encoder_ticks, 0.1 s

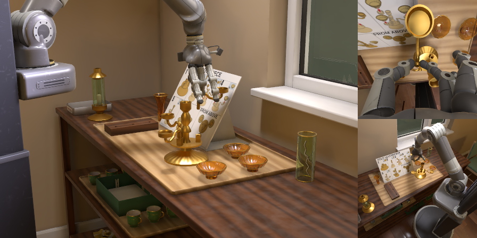R joints -6 40 -35 104 17 50 61, 580 -208 1006, 5 -5 -100, -48 -88 2, 9, tips 0 -18 174, 30 94 176, 0 15 176, -30 104 173. Torso joints 865. Base. Camera -715 -1387 1374, 69 68 -26, 70 -71 -1
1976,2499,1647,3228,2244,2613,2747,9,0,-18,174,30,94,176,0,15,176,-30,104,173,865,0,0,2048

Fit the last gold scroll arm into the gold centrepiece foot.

2005,2514,1630,3261,2298,2566,2788,0,0,6,163,30,94,176,0,-21,156,-30,108,170,865,0,0,2048
